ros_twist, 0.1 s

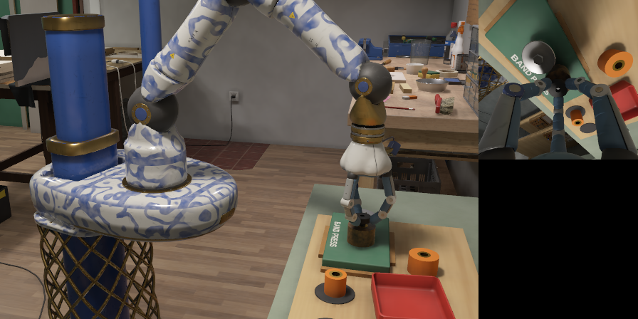R 540 18 91, 1 0 -100, 67 -74 1, 25, tips 0 -21 146, 17 11 146, -17 11 146. Base. Camera 805 -898 502, -48 82 -31, 86 50 0

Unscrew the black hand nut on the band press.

twist: {linear: {x: 0.003, y: 0.000, z: 0.001}, angular: {x: -0.13, y: 0.00, z: 2.18}}
gripper: {position: 0.010}
thumb: {thumb_x: 0.000, thumb_y: 0.000, thumb_z: 0.000}
index: {index_x: 0.000, index_y: 0.000, index_z: 0.000}
middle: {middle_x: 0.000, middle_y: 0.000, middle_z: 0.000}
cmd_vel: {linear: {x: 0.000, y: 0.000}, angular: {z: 0.00}}
